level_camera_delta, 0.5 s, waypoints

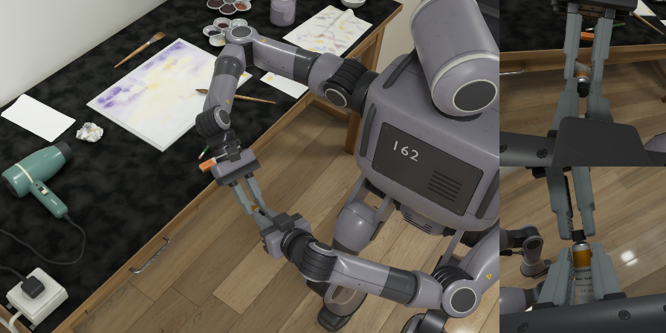R 19 1049 794, 44 65 -62, -84 6 -54, 22. L 39 1044 762, -47 39 79, 86 -1 52, 13. Camera 1945, 1 75 66, 100 -1 0

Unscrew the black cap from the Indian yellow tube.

R500501500500500500496 L500500500537471439512
